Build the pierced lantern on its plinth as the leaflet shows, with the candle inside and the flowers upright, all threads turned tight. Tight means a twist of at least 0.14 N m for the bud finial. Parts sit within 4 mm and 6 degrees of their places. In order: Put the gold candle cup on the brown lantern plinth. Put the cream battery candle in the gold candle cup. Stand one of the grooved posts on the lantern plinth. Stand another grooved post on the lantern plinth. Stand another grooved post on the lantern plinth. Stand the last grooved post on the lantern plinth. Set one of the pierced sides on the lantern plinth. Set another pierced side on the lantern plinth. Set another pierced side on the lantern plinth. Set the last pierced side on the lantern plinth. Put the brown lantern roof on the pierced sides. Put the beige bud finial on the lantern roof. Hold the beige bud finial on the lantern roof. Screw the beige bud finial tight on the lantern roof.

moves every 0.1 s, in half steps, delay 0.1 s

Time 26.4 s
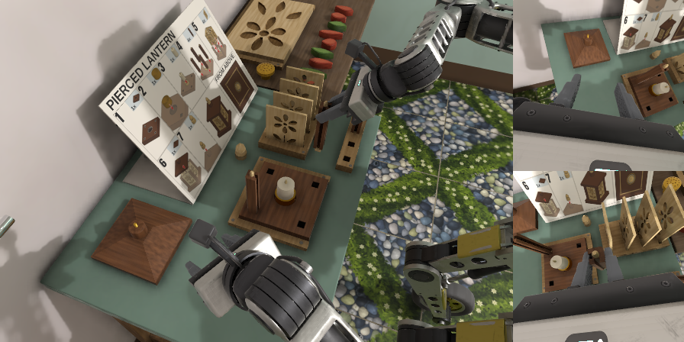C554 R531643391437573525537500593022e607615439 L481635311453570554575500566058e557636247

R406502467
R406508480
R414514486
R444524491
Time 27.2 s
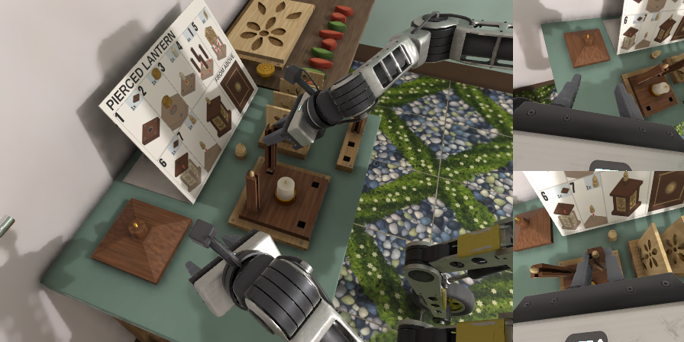C554 R505649383436573525536500593022e590616421 L481635311453570554575500566058e557636247

hold
R499504502
R500506500
R500512500
R500518500
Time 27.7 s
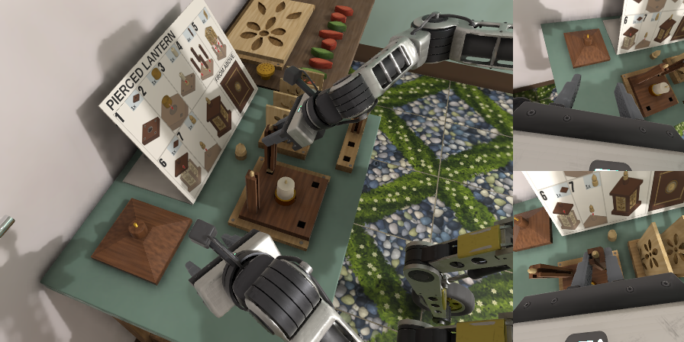C554 R505650383436573525536500593022e590617421 L481635311453570554575500566058e557636247

R500520500
R500518500
R500512500
R500508500
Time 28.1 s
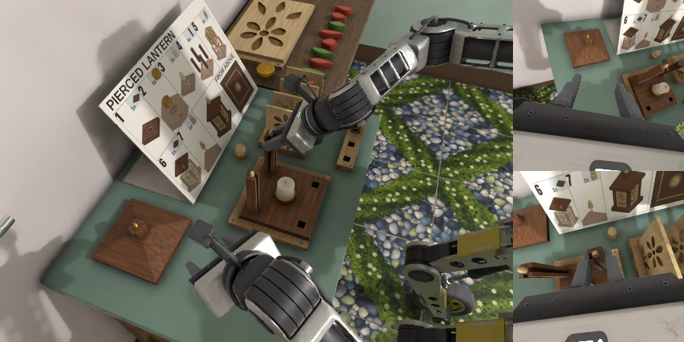C554 R505654383436573525536500593022e591619421 L481635311453570554575500566058e557636247

hold
hold
R502502501500500500514
hold
hold
